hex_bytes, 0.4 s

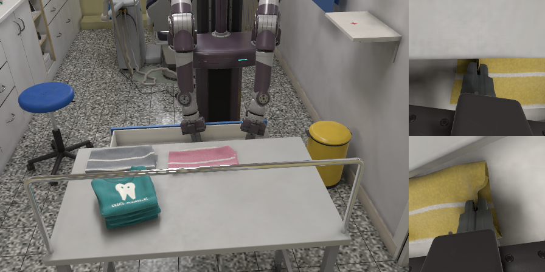R -35 967 1322, 21 95 -24, -97 23 7, 5. L 167 969 1311, -24 92 -32, -97 -23 7, 3. Base. Camera 1696, -1 57 82, 100 1 0

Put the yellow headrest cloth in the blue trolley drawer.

7C18258837C28197F5FFF7A77ED883844814817FFF800800800
